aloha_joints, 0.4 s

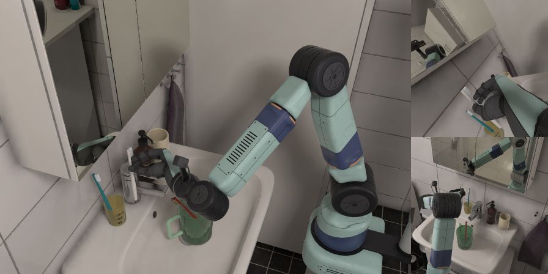R joints -11 23 40 108 78 -82 21, 550 218 251, 95 16 -26, 18 -98 7, 5, tips 16 36 124, 24 57 125, 7 55 126, -10 43 56, -22 41 51. Camera 110 919 1015, 26 -72 -64, -94 -34 0
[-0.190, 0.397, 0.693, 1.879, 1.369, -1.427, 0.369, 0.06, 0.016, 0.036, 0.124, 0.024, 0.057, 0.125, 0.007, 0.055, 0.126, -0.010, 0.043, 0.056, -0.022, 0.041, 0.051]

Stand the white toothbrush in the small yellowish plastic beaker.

[-0.215, 0.550, 0.631, 1.755, 1.254, -1.417, 0.378, 0.00, 0.017, 0.051, 0.119, 0.023, 0.050, 0.123, 0.006, 0.047, 0.122, -0.010, 0.043, 0.056, -0.021, 0.041, 0.051]
